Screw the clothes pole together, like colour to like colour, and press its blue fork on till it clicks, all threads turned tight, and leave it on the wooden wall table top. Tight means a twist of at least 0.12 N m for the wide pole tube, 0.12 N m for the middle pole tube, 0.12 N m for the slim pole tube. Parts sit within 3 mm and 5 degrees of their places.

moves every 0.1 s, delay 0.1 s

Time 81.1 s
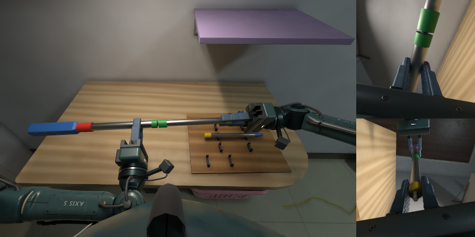C546 R529583334400502494499402478020e621555278 L469584335494483598499599517020e398584276 E497546

R500500500443502497500e500489505
R500501500442502497500
R500500500442502497500
R500500500443501498500
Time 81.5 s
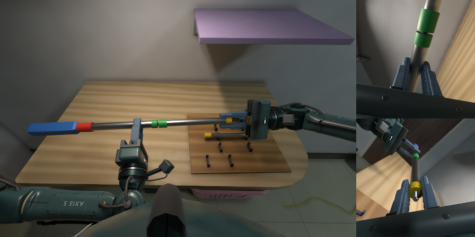C546 R529583334400502495495420560020e621551280 L469584335494483598499599517020e398584276 E497546

R500500500443501498500
R499500500443502498500e499489505
R500500500443502498500
R500500500443502498500
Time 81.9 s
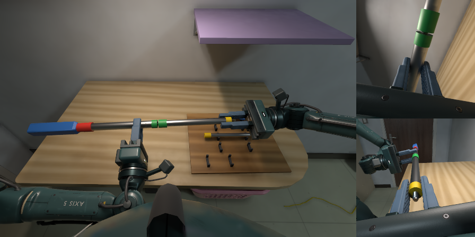C546 R529584334400503495494494600020e621547282 L469584335494483598499599517020e398584276 E497546

R500500500442502498500
R500500500442502497500
R499500500443502497500e497487507
R500500500443502497500
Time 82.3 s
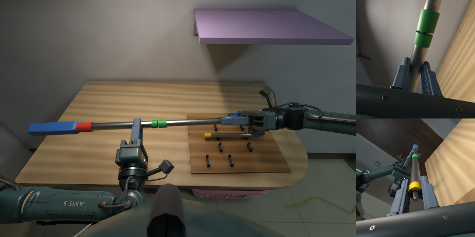C546 R529583334400502494498572569020e620544284 L469584335494483598499599517020e398584276 E497546

R500500500443502497500
R500500500443502497500
R500501500446502498500
R500501500466501498500
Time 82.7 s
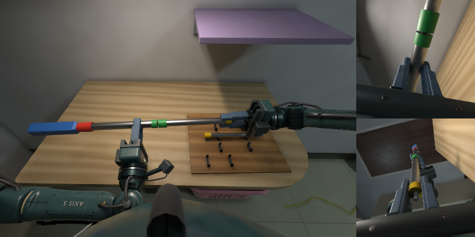C546 R529583334400502494503600491020e618539286 L469584335494483598499599517020e398584276 E497546

R500500500
hold
R500500500500500500500
hold
R500500500500500500511
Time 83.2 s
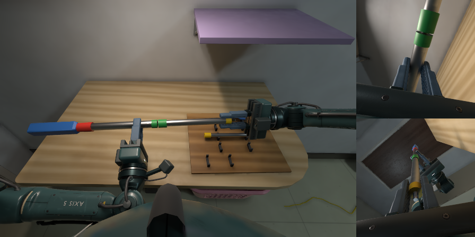C546 R529583334400502494504592462020e618538287 L469584335494483598499599517020e398584276 E497546

hold
hold
hold
R500500500504500500500
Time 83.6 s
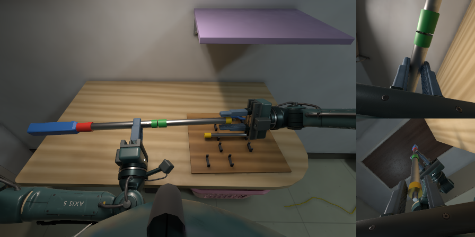C546 R529583334400502494504592462031e618538287 L469584335494483598499599517020e398584276 E497546

R500500500524500501500
R500500500545499502500e502506497
R500500500555498502500
R500500500557498502500
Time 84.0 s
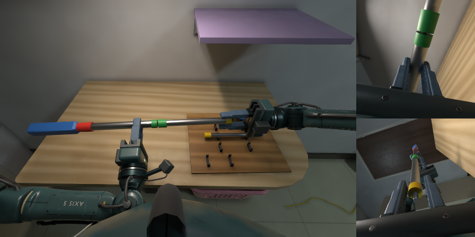C546 R528583334400502495502600506031e618539286 L469584335494483598499599517020e398584276 E497546

R500500500558499502500
R500500500558499503500
R500500500557498503500
R500500500557498502500e502507495
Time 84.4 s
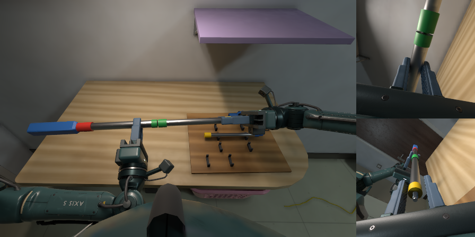C546 R528583334400502495497560580031e620544284 L469584335494483598499599517020e398584276 E497546

R500500500557499502500
R500500499557499502500
R500500500557498502500
R500500500558498502500e501507496
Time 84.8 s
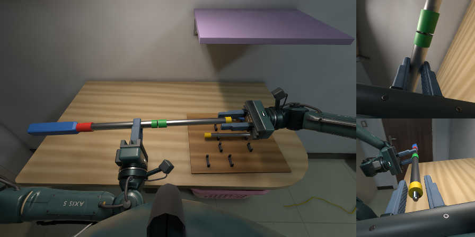C546 R528583334400503495494478597031e621548281 L469584335494483598499599517020e398584276 E497546

R500500500558499503500
R501500500557499503500
R501500500557498502500
R500500500557498502500e500506497
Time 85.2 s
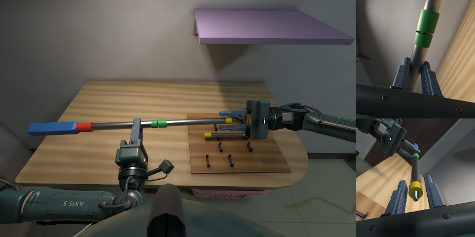C546 R529584334400502495496412546031e621552279 L469584335494483598499599517020e398584276 E497546

R499500500557499503500
R500499500557499503500
R500500500557498502500
R500500500558498502500e500507496
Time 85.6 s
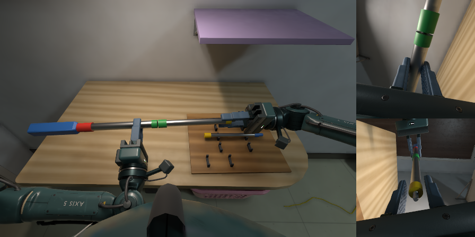C546 R529584334400502495500407463031e621556278 L469584335494483598499599517020e398584276 E497546

R500500500557499502500
R500500500557499502500
R500500500557498503500
R500500500557498503500e498508498
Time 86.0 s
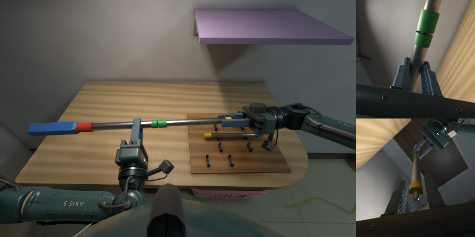C546 R529584334400503495504468405031e621559276 L469584335494483598499599517020e398584276 E497546

R500500500557499502500
R500499500558499502500
R500500499558498502500
R500500500553498502483
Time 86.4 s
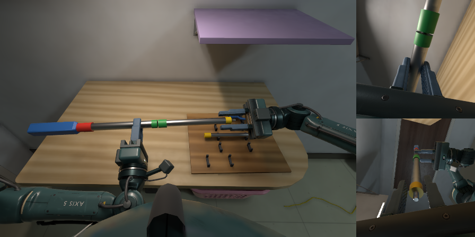C546 R528583334400503495506551414031e620563274 L469584335494483598499599517020e398584276 E497546

R500500500533499502500
R500500500512500501500
hold
hold
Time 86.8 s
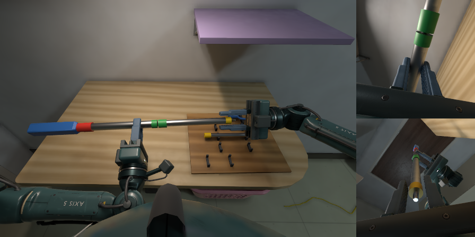C546 R528583334400502495505581442025e619567273 L469584335494483598499599517020e398584276 E497546

hold
R500500500496500499500
R500500500476500499492e502492503
R500500500454501498500
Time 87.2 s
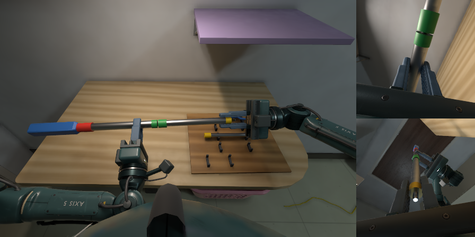C546 R528583334400503495505577436020e619567273 L469584335494483598499599517020e398584276 E497546

R500500500444501498500
R500500500443502498500
R500500500443502498500
R500499500443502498500e502489505
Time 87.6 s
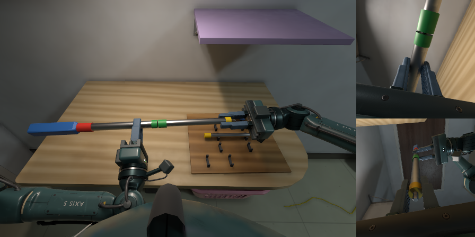C546 R528584334400503495506505400020e620563275 L469584335494483598499599517020e398585276 E497546

R500500500443502498500
R500500500443502498500
R500500500442502498500
R500500500442502498500e501488505
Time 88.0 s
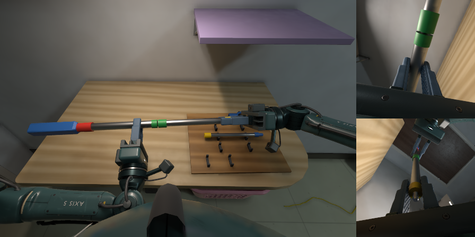C546 R528584334400502495502428431020e621558276 L469584335494483598499599517020e398584276 E497546

R500500500443502497500
R500500500443501497500
R500500500443502498500
R500500500443502498500
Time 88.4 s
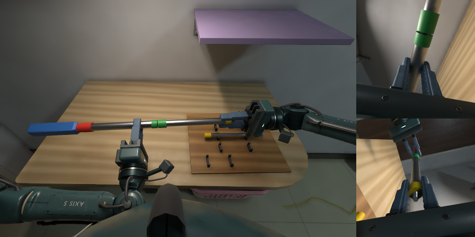C546 R528584334400502495497401510020e621554278 L469585335494483598499599517020e398585276 E497546

R500500500443501498500
R499500500442501498500e499489506
R500500500442502498500
R500499500443502497500
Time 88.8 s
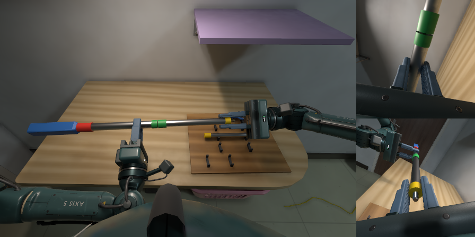C546 R528584334400502495494444582020e621551280 L469585335494483598499599517020e398584276 E497546

R500500500443502497500
R500500500443502498500
R499500500443502498500e498490506
R499500501443502497500
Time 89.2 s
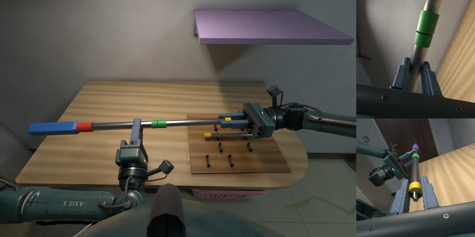C546 R528584334400502494495526597020e620547282 L469585335494483598499599517020e398584276 E497546

R500500500442502497500
R500501500442502497500
R500501500443502497500
R500500500443502497500e497487506
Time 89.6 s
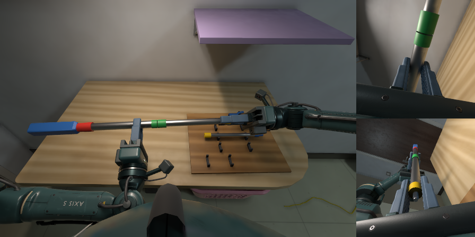C546 R528583334400502494499590543020e619543285 L469584335494483598499599517020e398584276 E497546

R500500500443502497500
R499500500447502497500
R500501500466501498500
hold
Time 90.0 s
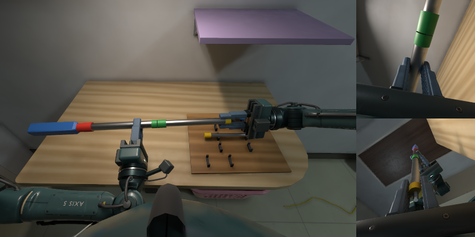C546 R528583334400502495504594466020e618538287 L469584335494483598499599517020e398584276 E497546

R500500500
hold
R500500500500500500511
hold
hold
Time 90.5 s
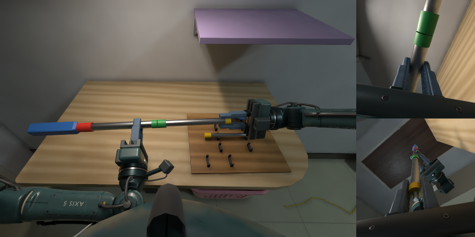C546 R528584334400502495504592462023e618538288 L469584335494483598499599517020e398584276 E497546

hold
R500500500504500500500
R500500500524500501500
R500500500546499502500
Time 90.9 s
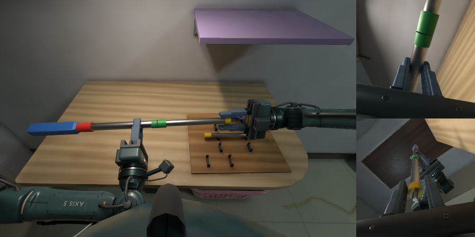C546 R528584334400502495504593464031e618538287 L469584335494483598499599517020e398584276 E497546

R500500499555498502500e503508495
R500500500557498502500
R500500500558499502500
R500500500557499502500
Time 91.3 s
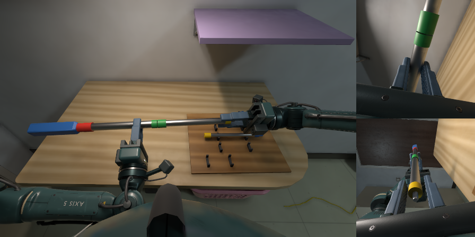C546 R528584334400502494500593538031e619542285 L469584335494483598499599517020e398584276 E497546

R500499500557498502500
R500500500557498503500e501507497
R500500500557498503500
R500500500557499502500
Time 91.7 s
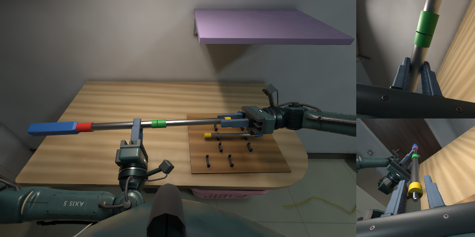C546 R528584334400502495496532595031e620546283 L469584335494483598499599517020e398584276 E497546

R500500500558499502500
R500500500558498502500
R500500500557498503500
R501500500557499503500e501506496
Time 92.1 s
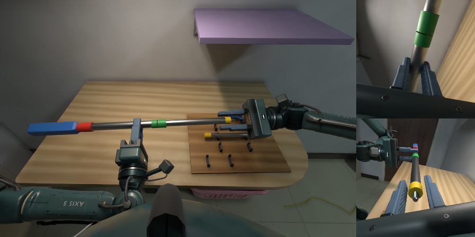C546 R528584334400503495494448585031e621550281 L469584335494483598499599517020e398584276 E497546

R501500500557499502500
R500499500557499502500
R500500499557498502500
R500500500557498502500
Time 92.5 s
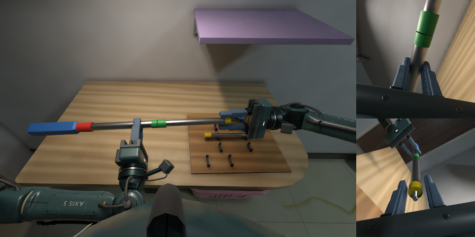C546 R528583334400503495497401516031e621553279 L469584335494483598499599517020e398584276 E497546

R500500500557498503500
R500500500557498503500e499508497
R500500500558499502500
R500500500558499502500
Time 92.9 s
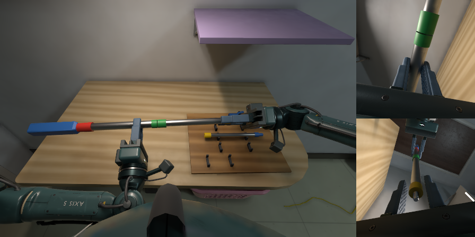C546 R528583334400502494502423436031e621558277 L469584335494483598499599517020e398584276 E497546

R500500500557498503500
R500500500557498503500e498508498
R499500500557499502500
R500499500557499502500
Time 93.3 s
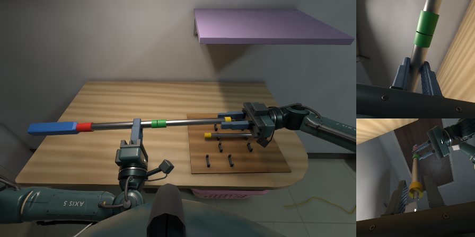C546 R528584334400502494506500400031e620562275 L469584335494483598499599517020e398584276 E497546

R500500500557498502500
R500500500553498502469
R500500500533499502500e499505498
R500500500512500501500
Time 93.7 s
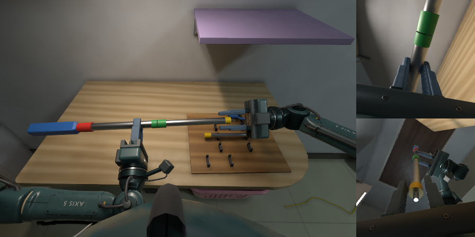C546 R528584334400503494506574433027e619566273 L469584335494483598499599517020e398584276 E497546

hold
R500499500496500500500
R500500500476501499500
R500500500455501498500
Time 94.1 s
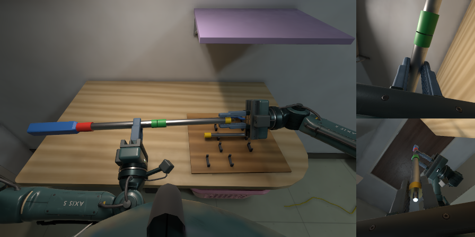C546 R528583334400502494505580440020e619566273 L469584335494483598499599517020e398584276 E497546

R500500500445502498500
R500500500443502498500
R500500500442502498500e502487506
R500500500442502498500
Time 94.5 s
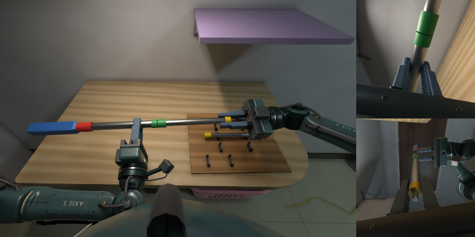C546 R528583334400502494506517402020e620563275 L469584335494483598499599517020e398584276 E497546

R500500500443502497500
R500500500443502497500
R500500500443502498500
R500500501442502498500
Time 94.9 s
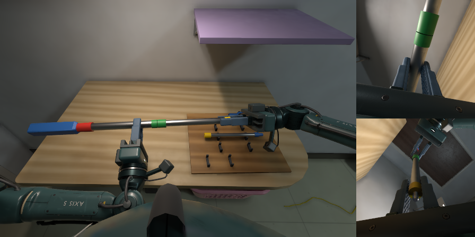C546 R528583334400502494503436424020e621558277 L469584335494483598499599517020e398584276 E497546

R500500501442502497500e501488505
R500500500443502497500
R500500500443502497500
R500500500443502497500
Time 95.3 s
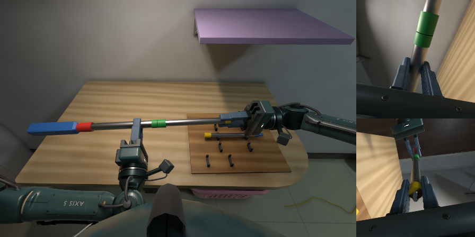C546 R528583334400502494498400500020e621554279 L469584335494483598499599517020e398584276 E497546

R500500500443502497500
R500500500443502497500e500490504
R500500500442502497500
R500500500442502498500
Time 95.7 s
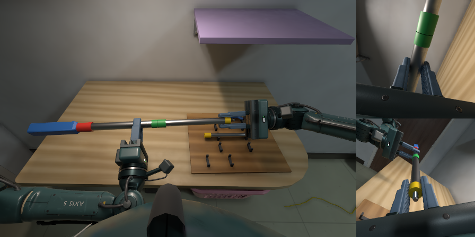C546 R528583334400502495494435575020e621551280 L469584335494483598499599517020e398584276 E497546

R500500500443502498500e499489505
R500500500443502498500
R500500501443502497500
R500500500443502497500
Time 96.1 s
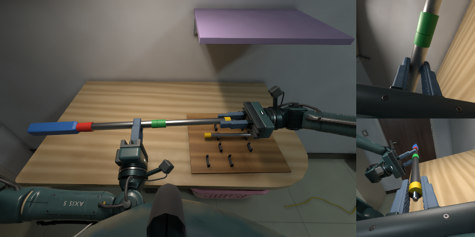C546 R528583334400502494495515599020e620546283 L469584335494483598499599517020e398584276 E497546

R500500500443502497500
R500501500442502497500e498489505
R500501500442502497500
R500500501443502497500
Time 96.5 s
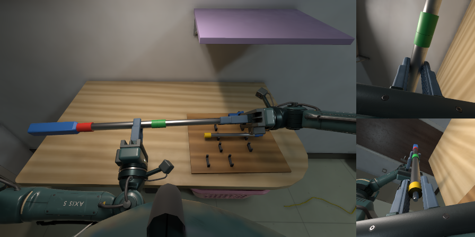C546 R528583334400502494499585552020e619542285 L469584335494483598499599517020e398584276 E497546

R500500500443502497500e496487507
R500500500447502497500
R500501500466502498500
R500501500487501499500
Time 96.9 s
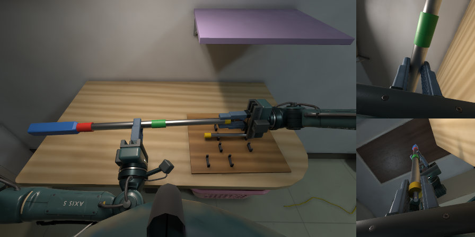C546 R528583334400502494504596473020e618538288 L469585335494484598499599516021e398584276 E497546

hold
L500499500502500500500
hold
R500500500499500500518
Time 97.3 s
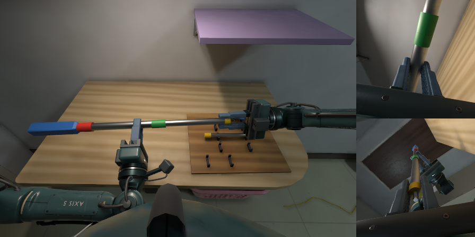C546 R528584334400502495504593463020e617537288 L469585335494484598499599516020e398584276 E497546

hold
hold
hold
R500500499501499500500 L499500500
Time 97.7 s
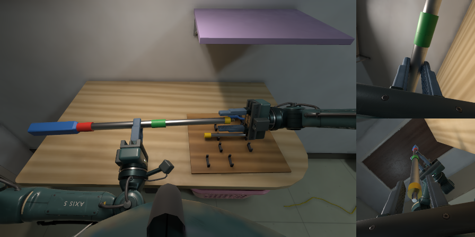C546 R528584334400502495504592462038e617537288 L469584335494482598499598518020e398585276 E497546

R503500500508499500500 L492500499
R506500500517500500500 L483499499
R509500501531499500500 L470499498500500501500
R511501502544497499500 L458499498
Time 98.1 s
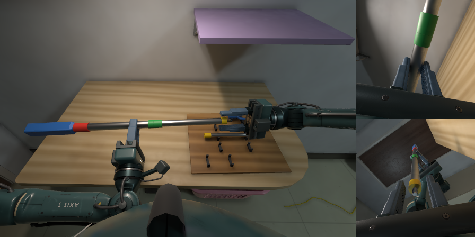C546 R529584334400503495504596474038e618538287 L466584334494483598499598517020e395583274 E497546

R508504503550496495500 L450499497e460470475
R504506504551495492500 L447499497500499501500e462466472
R501507505551492489500 L447498497500499502500e466465468
R499508506551490488500 L448498497e471464466
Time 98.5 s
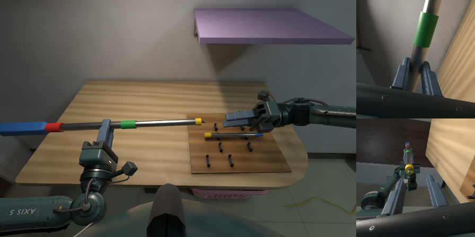C546 R532585335401513494509590543038e620539284 L445584333494483598498599517020e378571263 E497546

R499509506551487487500 L449499498501499501500
R500509506550485487500 L453500498
R500508506549482487500 L465500498500499501500
R500508506547479487500e497493506 L478499499
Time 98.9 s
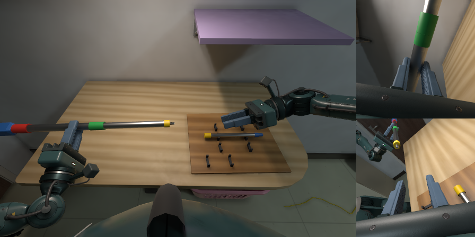C546 R532589338407535495507532595038e620538284 L423584332494483598497598517020e368556249 E497546

R500508506546476487500e495492508 L490500500
R500508506545474487500 L497500500
R500508506543471487500 L500499500500500501500
R500508505541469487500
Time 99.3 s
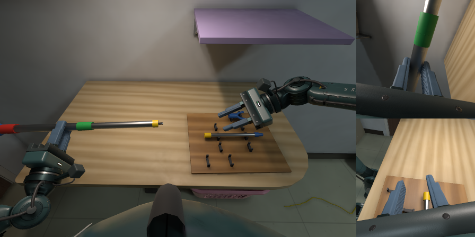C546 R532593340417556496472465589038e619535286 L417584331493483598497599517020e366553245 E497546

R501508506539467486500
R501508506537464486500
R501508506535462486500
R501508506533461487500e489492512
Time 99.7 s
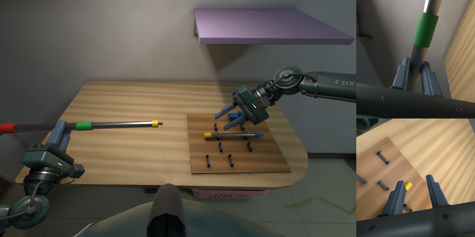C546 R532596343432573496429437531038e615533290 L417584331493483598497599517020e366552245 E497546

R501507506531459487500
R502507505528457486500
R502507506525455485500
R501508506523455485500
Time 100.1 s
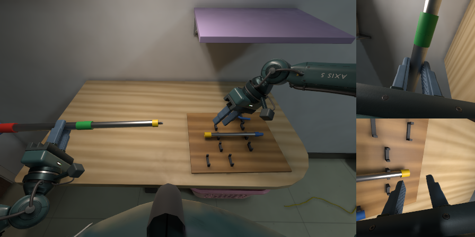C546 R533599346451587497423455455038e610530295 L417583331493483598496599517020e366552245 E497546

R498510506519456484500
R495514506514458482500e472493522
R491518507510462480500e463493526
R489520507507467480500e461496524
